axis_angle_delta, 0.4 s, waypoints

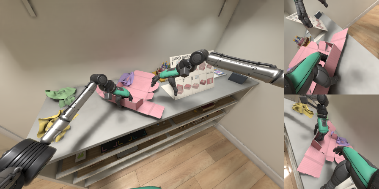R 544 -170 168, 1 0 -100, 64 77 0, 96, tips 15 -20 118, 21 114 119, 4 115 121, -12 115 117, -28 112 97. L 559 53 53, 1 5 -100, -34 94 5, 36, tips 15 -22 124, 24 -72 126, 6 -73 125, -10 -40 66, -21 -39 60. Base. Head -6 33. Camera 150 -9 489, 75 -8 -66, -10 -99 1

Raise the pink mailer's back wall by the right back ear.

right position: 0.0 0.0 0.0; thumb: 0.0 0.1 0.0; index: 0.0 0.0 0.0; middle: -0.1 0.0 0.0; ring: 0.0 0.0 0.0; little: 0.0 0.0 0.0
left position: -0.3 -0.1 0.7; rotation: -0.15 -0.09 0.98 26.7; gripper: 3.5; thumb: 0.0 0.0 0.0; index: 0.0 0.0 0.0; middle: 0.0 0.0 0.1; ring: 0.0 0.0 0.0; little: 0.0 0.0 0.0
head: 0.1 0.0
